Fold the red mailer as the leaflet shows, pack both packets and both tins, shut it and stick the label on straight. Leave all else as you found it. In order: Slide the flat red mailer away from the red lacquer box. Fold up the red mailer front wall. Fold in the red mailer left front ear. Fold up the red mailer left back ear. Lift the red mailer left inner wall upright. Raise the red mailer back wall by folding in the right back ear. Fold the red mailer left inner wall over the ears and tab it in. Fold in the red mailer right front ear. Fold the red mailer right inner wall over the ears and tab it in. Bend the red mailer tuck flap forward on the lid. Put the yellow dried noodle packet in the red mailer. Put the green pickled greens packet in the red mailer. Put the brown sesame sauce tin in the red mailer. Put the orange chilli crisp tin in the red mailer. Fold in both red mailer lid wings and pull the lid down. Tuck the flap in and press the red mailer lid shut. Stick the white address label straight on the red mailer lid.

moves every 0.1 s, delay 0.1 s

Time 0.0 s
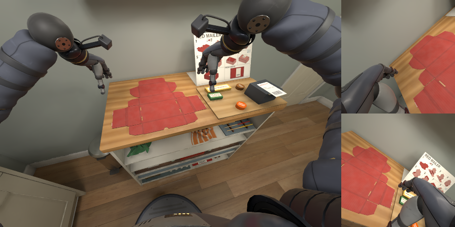C548 R530558343500600500485500599096t515488623i521606624m504606625r487607622l472604602e608539304 L431569355500600500515500401096t515512623i521394624m504394625r487393622l472396602e381559283 E491547

hold
R500498500 L500498500
R500494500e500494500 L500494500e500494500
R500489500e500488500 L500488500e500488500
R500483499e500483500 L500483499e500483500
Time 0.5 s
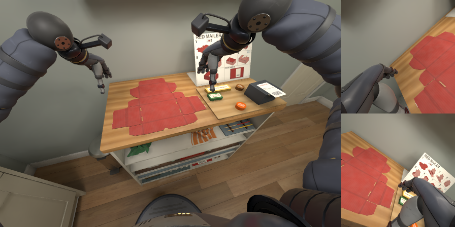C548 R530557343500600500485500599096t515488623i521606624m504606625r487607622l472604602e608539304 L431569355500600500515500401096t515512623i521394624m504394625r487393622l472396602e381559283 E491547

R500479499e500480500 L500479499e500480500
R500474500e499477500 L500474500e501477501
R500477500e499479500 L500477500e501478501
R500482500e500482500 L500482500e500482500
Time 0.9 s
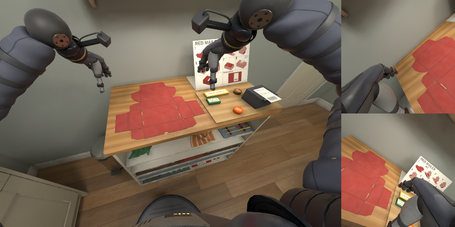C548 R530556343500600500485500599096t515488623i521606624m504606625r487607622l472604602e608539304 L431567355500600500515500401096t515512623i521394624m504394625r487393622l472396602e381559284 E491547

R500482500e500482500 L500483500e500483500
R500482500e500482500 L500482500e500482500
R500482500e500483500 L500482500e500482500
R500483500e500484500 L500483500e500483500
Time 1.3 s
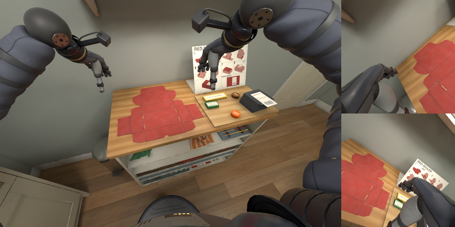C548 R530556343500600500485500599096t515488623i521606624m504606625r487607622l472604602e608539304 L431567355500600500515500401096t515512623i521394624m504394625r487393622l472396602e382558284 E491547

R500484500e500484500 L500484500e500485500
R500484500e500484500 L500484500e500484500
R500485499e501484500 L500485499e500484500
R500481499e500481500 L500481499e500482500
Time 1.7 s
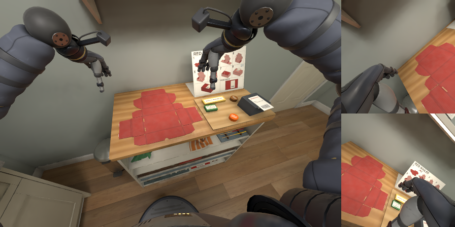C548 R530556343500600500485500599096t515488623i521606624m504606625r487607622l472604602e608539304 L431567355500600500515500401096t515512623i521394624m504394625r487393622l472396602e382558284 E491547

R500481500e500481500 L500481500e500481500
R500482500e500482500 L500482500e500481500
R500483500e500482500 L500483500e500482500
R500482500e500482500 L500481500e500482500
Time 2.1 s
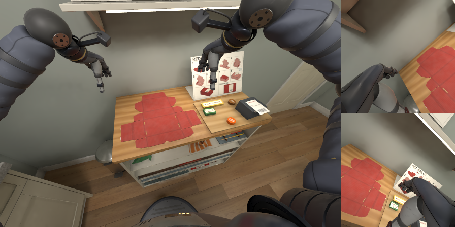C548 R530556343500600500485500599096t515488623i521606624m504606625r487607622l472604602e608539304 L431568355500600500515500401096t515512623i521394624m504394625r487393622l472396602e381559284 E491547

R500482500e500482500 L500482500e500482500
R500481500e500482500 L500482500e500482500
R500482500e500483500 L500483500e500483500
R500486500e501485500 L500486499e499485499
